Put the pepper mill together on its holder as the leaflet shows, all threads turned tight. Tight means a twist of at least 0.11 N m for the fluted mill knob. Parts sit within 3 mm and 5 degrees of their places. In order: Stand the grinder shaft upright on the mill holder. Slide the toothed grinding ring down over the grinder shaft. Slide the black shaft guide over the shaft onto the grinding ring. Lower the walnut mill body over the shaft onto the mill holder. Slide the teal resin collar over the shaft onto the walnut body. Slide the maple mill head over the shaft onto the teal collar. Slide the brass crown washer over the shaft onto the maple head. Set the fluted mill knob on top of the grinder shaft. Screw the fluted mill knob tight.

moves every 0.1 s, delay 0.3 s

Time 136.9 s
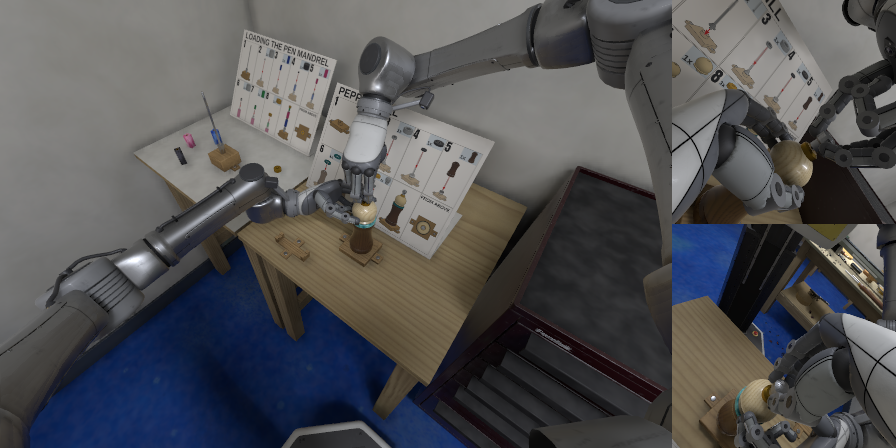C550 R516605362502600500443501418010t516535634i526560635m507561635r489546560e586520334 L515619363581502442442500419047t513481634i526418635m507418635r489453560e407605303

R501499500501552501500t502521493i497489496e527481480 Lt502478496
R500499500501544501500t502521493 Lt502478496
R499499499501535501500t502521493 Lt502478496
R500499499501519501500t502521493 Lt502479496
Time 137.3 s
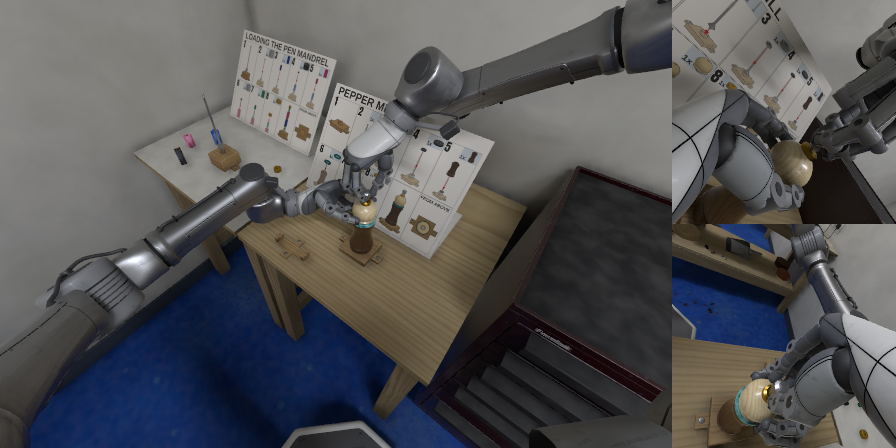C550 R516605363501600499401501485010t516535634i526560635m507561635r489547560e601514326 L515619363581502442442500419047t513481634i526418635m507418635r489453560e407605303

R500499499501506501500t502521493 Lt502479496
R500499499501501500500t502521493 Lt502479496
R500499499t502521493 Lt502479496
Rt502521493 Lt502479496
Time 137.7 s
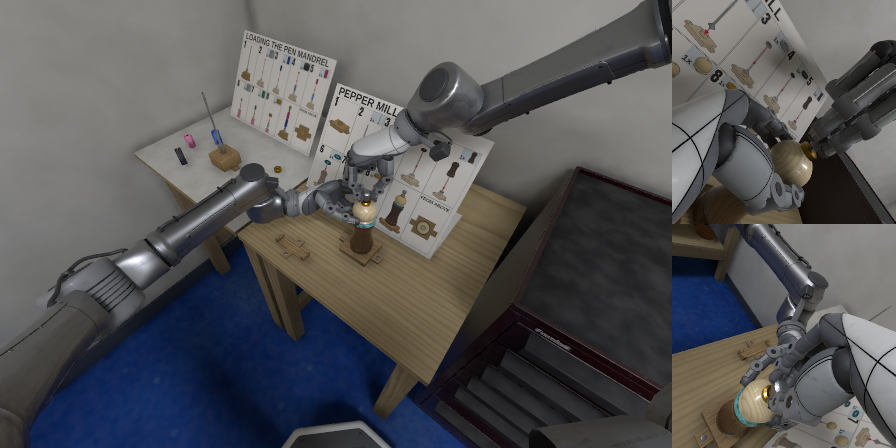C550 R516605363500600499402500518010t516535634i526561636m507561635r489547560e603508322 L515619364581502442442500419047t513481634i526418635m507417635r489453560e407605303

Rt501516495i498492497m499493497 Lt502479496
Rt500505499i499497499m500498499 Lt502479496
Rt500499500i500501500m500501500 Lt502479496
Lt502479496
Rt500499500i500501500m500501500 Lt502479496
Lt502478496
Rt500498500i500503500m500503500 Lt502478496
Rt499495499i500507499m500506500r500499503 Lt502478496
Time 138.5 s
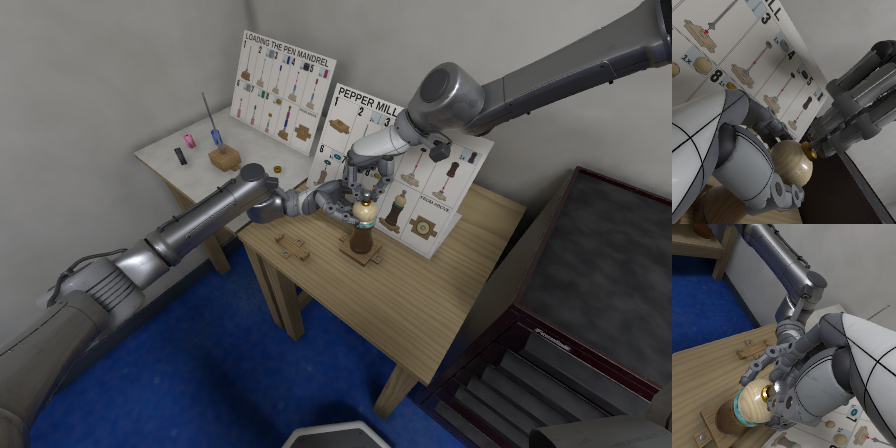C550 R517605363500600500402500518014t516533635i527563636m507563635r489547560e603508322 L515619363581502442442500419047t513481634i526418635m507418635r489453560e407605303

Rt499496500i500508499r500497506 Lt502478496
Rt500499500i499505500r500497507 Lt502478496
R499499498500498500500t500502500i499501500r500498507 Lt502478496
R499499498500486500500m499501500r500499505 Lt502478496
R499499499500472500500t500502500 Lt502478496
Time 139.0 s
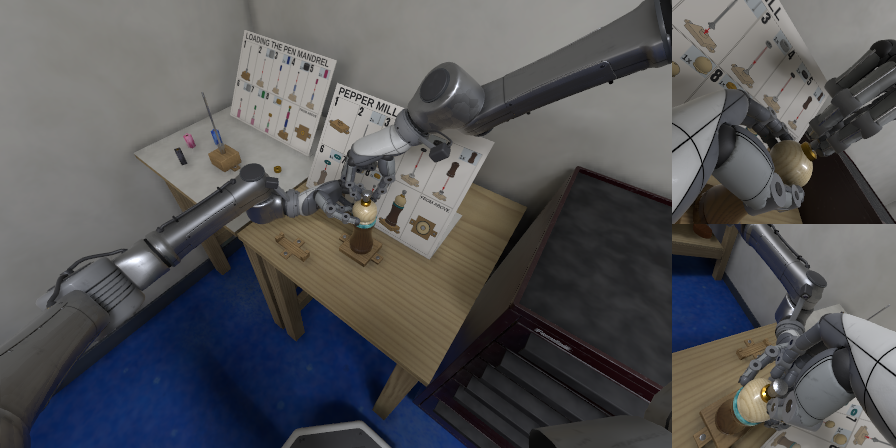C550 R517605363500600500402500518024t515528634i527570635m507569635r489545564e603508322 L515619363581502442442500419047t513481634i526418635m507418635r489453560e407605303

R499500499500460500500r500500502 Lt502478496
R499500499500451500500 Lt502478496
R499499499500446500500 Lt502478496
R499499498500445499500e456515523 Lt502478496
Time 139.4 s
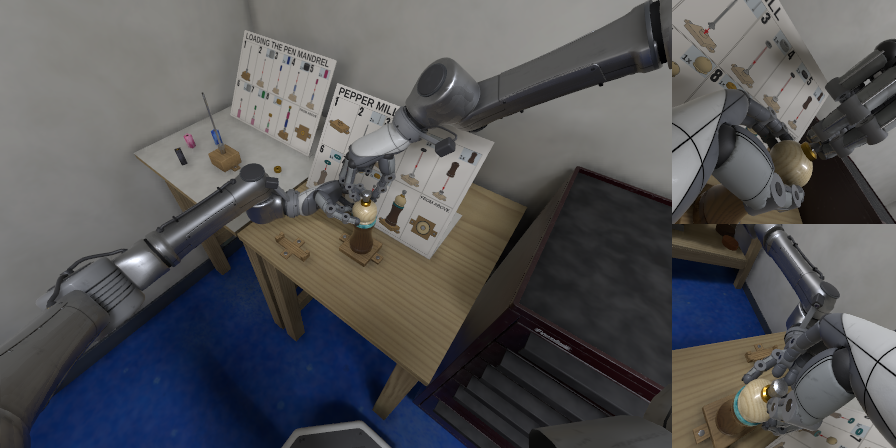C550 R516605363500600500401500488023t515531634i526570635m507570635r489543570e602515326 L515619363581502442442500419047t513481634i526418635m507418635r489453560e407605303

R499499497499446499500 Lt502478496
R499498498499446499500 Lt502478496
R499499498500445499500e448504514 Lt502478496
R499499498501445498500 Lt502478496
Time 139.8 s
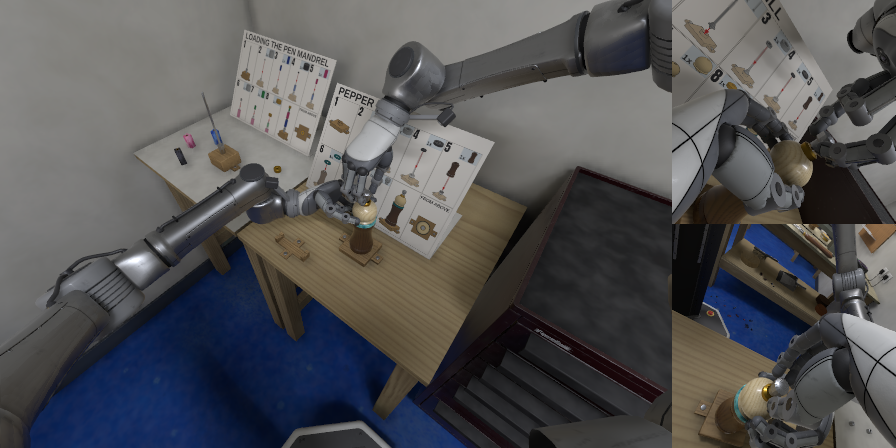C550 R517605362499600501440500420022t515531634i526570635m506570635r489543571e586522335 L515619363581502442442500419047t513481634i526418635m507418635r489453560e407605303

R500498498501446498500 Lt502478496
R500498498500446498500 Lt502478496
R501499498500445498500e465488499 Lt502478496
R500499499501445499500 Lt502478496
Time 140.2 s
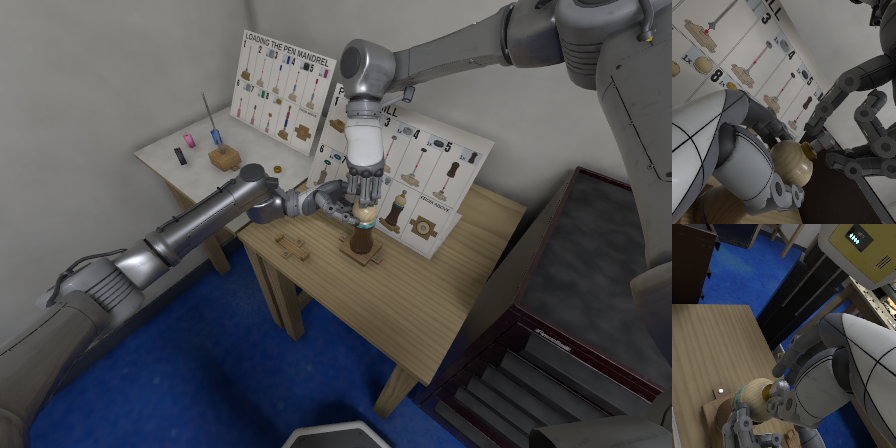C550 R517605362498600500518501402022t515531634i526570635m506570635r489543571e568522339 L515619363581502442442500419047t513481634i526418635m507418635r489453560e407605303

R500498499501446499500 Lt502478496
R501497500501446499500 Lt502478496
R502498500501445499500e494479493 Lt502478496
R501498499501447499500 Lt502478496
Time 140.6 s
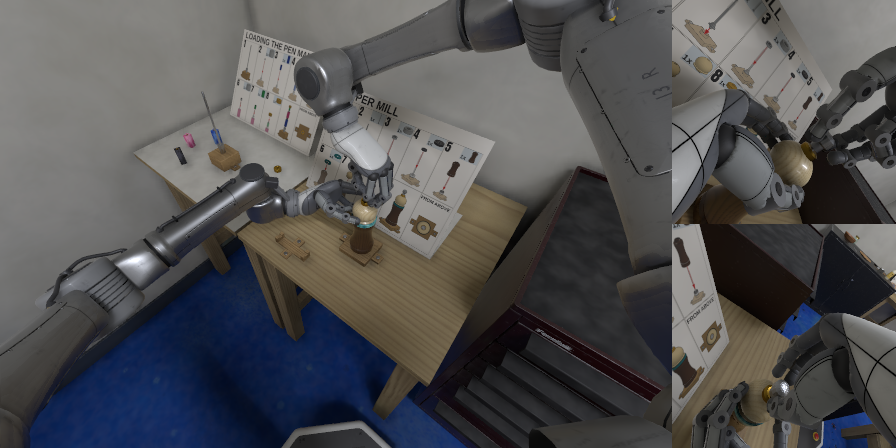C550 R517605362499600500585501447022t515531634i526570635m506570635r489543571e559515338 L516619363581502442442500419047t513481634i526418635m507418635r489453560e407605303

R500498499501455499500 Lt502478496
R500498499501465500500t500502500i500499500m500498500 Lt502478496
R501499499500481500500t501505500i500496500m500495500 Lt502478496
Lt502478496
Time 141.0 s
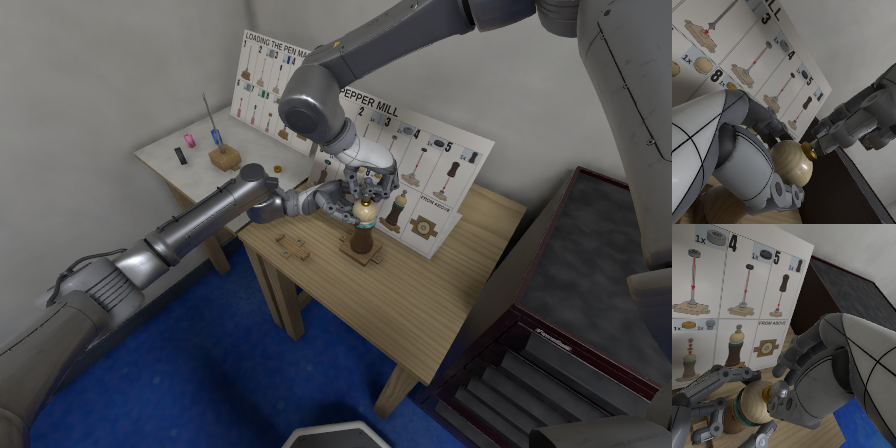C550 R517605362500600500597500524022t515531634i526570635m506570635r489543571e559506334 L516619363581502442442500419047t513481634i526418635m507418635r489453560e407605303

Rt500500499i500496500m500495500 Lt502478496
R500499499501502500500t500499499i500496500m500495500 Lt502478496
R500499499501503500500i500496500m500495500 Lt503478496
R500499499500504500500i500496500m500495500 Lt503478496
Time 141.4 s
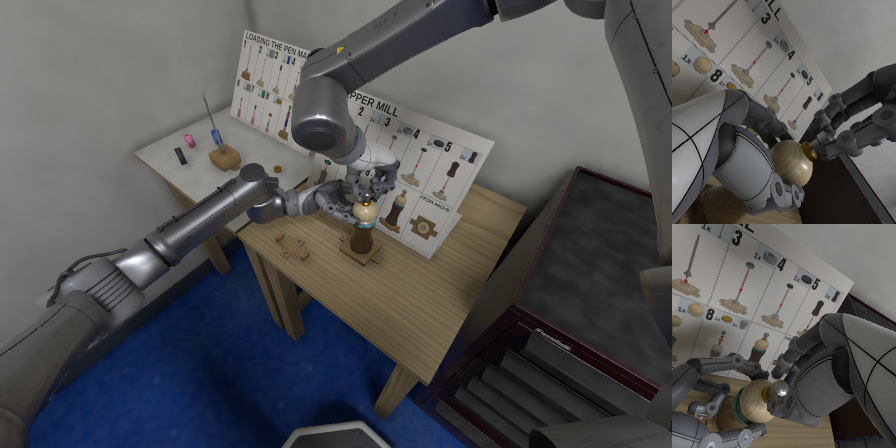C550 R517605362500600499589500546016t516533635i526566635m506565635r489543571e561504334 L516619363581502442442500419047t513481634i526418635m507418635r489453560e407605303

R500499499500515500500i500495500m500495500 Lt503478496
R500499498500528500500i500495500m500500499e489511505 Lt503478496
R500500498500540500500t500501500i500499500m500498499 Lt503478496
R500500499500549500500t501509498i499498498m500495497r500500499 Lt503478496
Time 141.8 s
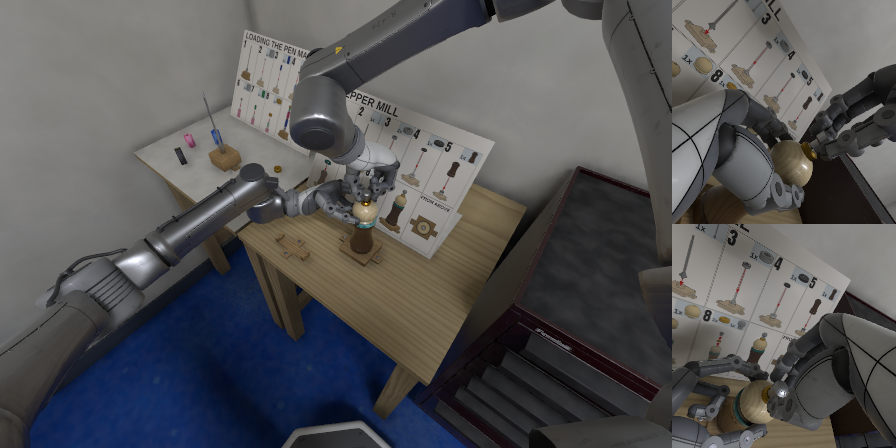C550 R517605362500600500592500540014t515531634i526562635m506561636r489543571e560505334 L515619363581502442442500419047t513481634i526418635m507418635r489453560e407605303

R500500499500553500500t502516496i498495497m500491496r500500497 Lt503478496
R500500498500553501500t502521494i498492497m499488495 Lt503478496
R500500498500553501500t502520494r500500497e510521506
R500500499500553501500t501519494i498491497r500500497
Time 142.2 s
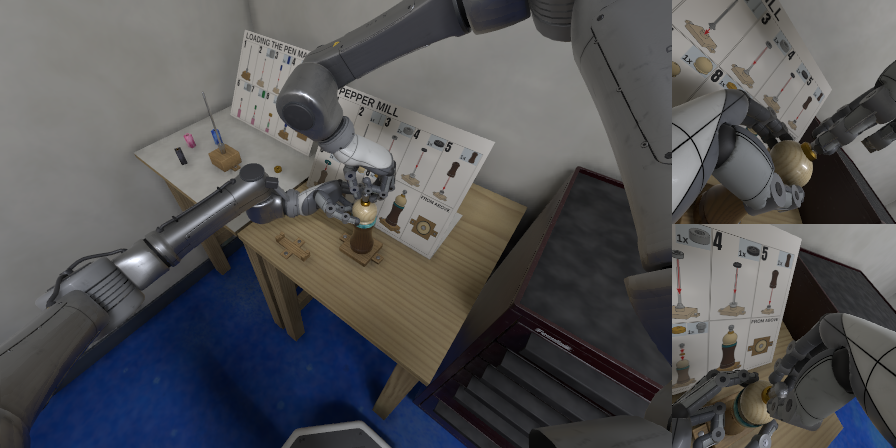C550 R517605362500600500597500476012t515532634i526560635m507560636r489544571e558513337 L515619363581502442442500419047t513481634i526418635m507418635r489453560e407605303

R500500499500553501500t501518494r500500497
R500500499500554501500t501518494m500489494r500500497
R501500500500554501500t501518494r500501497e534509498
R501500500500554501500t501518494i498490496r500501497
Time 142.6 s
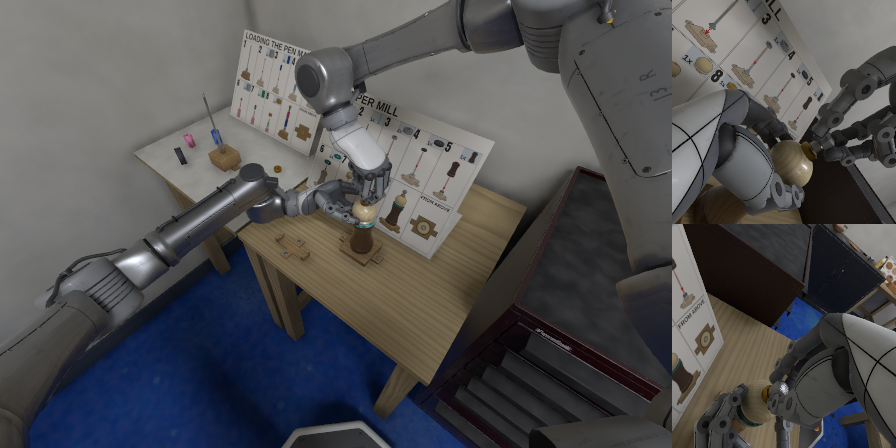C550 R517605362500600501550500413010t516534634i525560635m506559636r489544567e565521339 L515619363581502442442500419047t513481634i526418635m507418635r489453560e407605303

R501500500500554501500t501518494r500501497
R501500500501554501500t501518494m499489495
R501500500501554501500t501518494r500501498
R501500500501554502500t501518494e542491481
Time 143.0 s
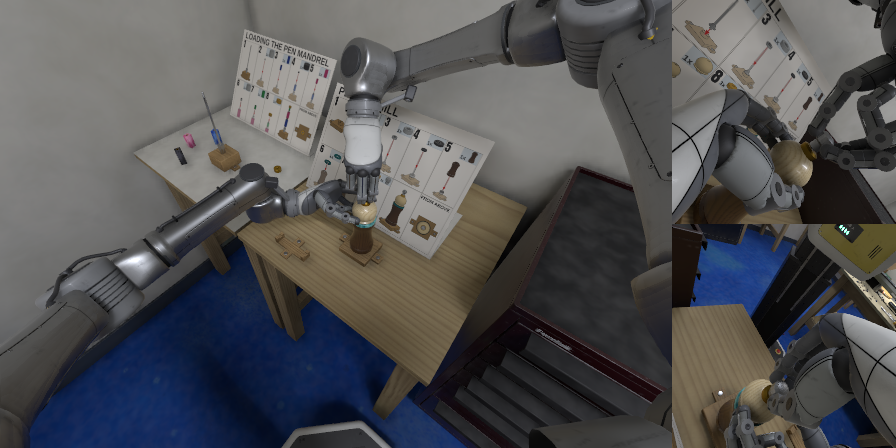C550 R516605362501600500470500404010t516534634i526560635m507559636r489545563e582522336 L515619363581502442442500419047t513481634i526418635m507418635r489453560e407605303

R501499500501554502500t501518494r500502499
R501499500501552501500t501518494
R501499500501545501500t501518494
R500499499501534501500t501518494
